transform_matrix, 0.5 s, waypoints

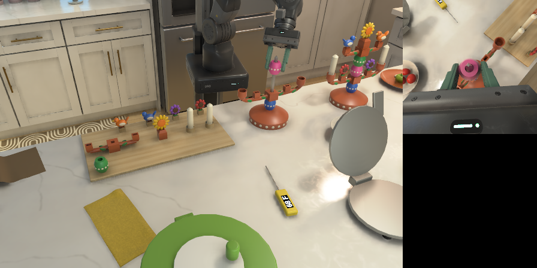R 584 69 1119, 53 -33 -78, -54 -84 -1, 41. Base. Camera 1571 -359 1613, -79 15 -59, 18 98 0
matrix: 0.659 -0.536 0.529 0.584 -0.422 -0.845 -0.330 0.069 0.623 -0.006 -0.782 1.119; gripper: 0.041
base: 0.000 0.000 0.000

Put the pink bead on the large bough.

matrix: 0.659 -0.535 0.529 0.584 -0.422 -0.845 -0.328 0.069 0.622 -0.007 -0.783 1.050; gripper: 0.001
